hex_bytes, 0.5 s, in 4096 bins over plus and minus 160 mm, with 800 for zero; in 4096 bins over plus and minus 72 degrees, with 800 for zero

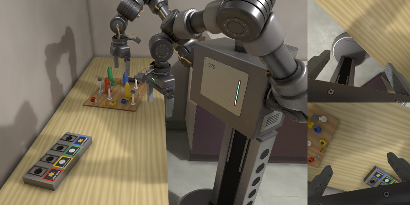R -147 428 1073, 0 100 0, 52 0 -85, 110. L 25 427 732, 0 100 0, -52 0 85, 110. Base. Camera 742, 1 49 87, 100 -1 0

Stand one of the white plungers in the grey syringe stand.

8B17128347FF7FF7AB000800800800800800800000800800800
